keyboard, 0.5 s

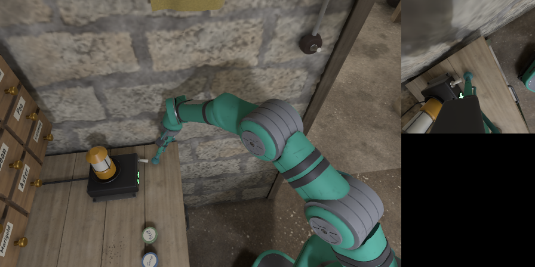R -193 920 558, -37 93 -5, 91 35 -23, 40. Camera 929, -1 80 60, 100 1 0

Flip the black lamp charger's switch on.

> a21 f3 s3
